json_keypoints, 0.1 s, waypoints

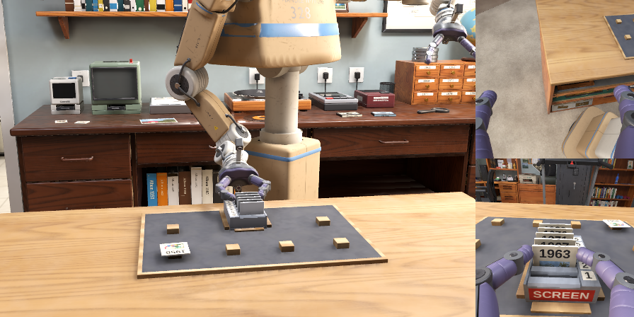R 206 -432 893, 73 -67 -11, -68 -73 -1, 46, tips 0 -31 146, 0 31 147. L 429 188 1152, 40 -61 -68, -78 -62 10, 126, tips 0 75 146, 0 -74 147. Base. Camera 878 -1303 1256, -60 76 -25, 78 62 0
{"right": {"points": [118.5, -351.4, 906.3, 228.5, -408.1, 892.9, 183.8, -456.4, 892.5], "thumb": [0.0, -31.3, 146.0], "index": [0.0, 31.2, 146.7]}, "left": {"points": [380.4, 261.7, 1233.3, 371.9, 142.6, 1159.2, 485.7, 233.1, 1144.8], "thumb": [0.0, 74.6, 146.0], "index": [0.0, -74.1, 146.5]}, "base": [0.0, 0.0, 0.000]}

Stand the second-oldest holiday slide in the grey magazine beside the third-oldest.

{"right": {"points": [117.6, -353.1, 907.1, 230.7, -405.5, 893.8, 182.3, -459.6, 893.1], "thumb": [0.0, -35.8, 145.9], "index": [0.0, 35.4, 146.7]}, "left": {"points": [380.1, 261.5, 1233.4, 371.6, 142.6, 1159.2, 485.4, 233.1, 1144.9]}}
